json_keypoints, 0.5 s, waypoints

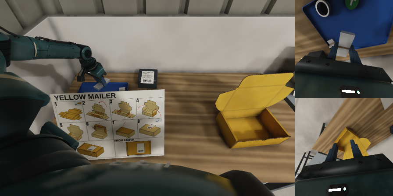R 415 -196 346, 25 12 -96, 2 99 13, 40. L 459 561 121, 22 -2 -98, 1 100 -1, 35. Base. Head 32 48. Camera 97 42 643, 57 35 -74, 53 -85 0
{"right": {"points": [384.0, -210.4, 461.2, 414.0, -225.5, 342.1, 415.1, -166.2, 350.0]}, "left": {"points": [433.2, 563.3, 238.3, 459.5, 588.7, 120.7, 459.0, 534.1, 121.5]}, "base": [0.0, 0.0, 0.000], "head": [0.559, 0.836]}

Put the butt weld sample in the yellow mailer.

{"right": {"points": [383.8, -210.9, 461.2, 413.7, -225.9, 342.2, 414.9, -166.6, 350.0]}, "left": {"points": [433.0, 563.1, 239.4, 459.3, 571.2, 122.2, 459.1, 551.2, 122.4]}, "base": [7.3, -8.4, -0.006], "head": [0.557, 0.836]}
